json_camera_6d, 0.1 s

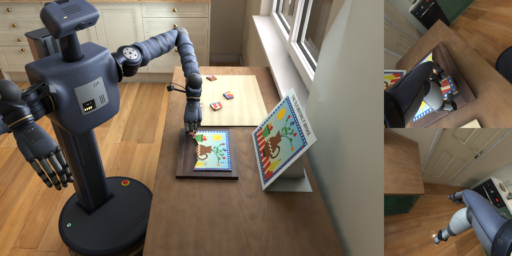R -357 108 814, 1 79 61, 77 39 -51, 96, tips 15 -12 123, 21 106 124, 4 106 125, -13 107 122, -28 104 102. L -12 16 1380, 1 79 61, 7 -61 79, 28, tips 16 -18 107, 16 -76 108, 6 -45 62, -10 -43 56, -22 -42 51. Base. Camera 891, -1 -79 -61
{"right": {"position": [-0.357, 0.108, 0.814], "rotation": [0.643, -0.470, 0.604, 0.766, 0.386, -0.514], "gripper": 0.096, "thumb": [0.015, -0.012, 0.123], "index": [0.021, 0.106, 0.124], "middle": [0.004, 0.106, 0.125], "ring": [-0.013, 0.107, 0.122], "little": [-0.028, 0.104, 0.102]}, "left": {"position": [-0.012, 0.016, 1.380], "rotation": [-0.997, -0.038, 0.065, 0.075, -0.610, 0.789], "gripper": 0.028, "thumb": [0.016, -0.018, 0.107], "index": [0.016, -0.076, 0.108], "middle": [0.006, -0.045, 0.062], "ring": [-0.010, -0.043, 0.056], "little": [-0.022, -0.042, 0.051]}, "base": [0.000, 0.000, 0.000]}

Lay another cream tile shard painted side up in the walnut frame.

{"right": {"position": [-0.357, 0.108, 0.814], "rotation": [0.643, -0.470, 0.604, 0.766, 0.386, -0.515], "gripper": 0.096, "thumb": [0.015, -0.012, 0.123], "index": [0.021, 0.106, 0.124], "middle": [0.004, 0.106, 0.125], "ring": [-0.013, 0.107, 0.122], "little": [-0.028, 0.104, 0.102]}, "left": {"position": [-0.013, 0.016, 1.380], "rotation": [-0.997, -0.043, 0.070, 0.082, -0.612, 0.787], "gripper": 0.013, "thumb": [0.016, -0.025, 0.105], "index": [0.017, -0.069, 0.105], "middle": [0.006, -0.045, 0.062], "ring": [-0.011, -0.043, 0.056], "little": [-0.021, -0.041, 0.052]}, "base": [0.000, 0.000, 0.000]}
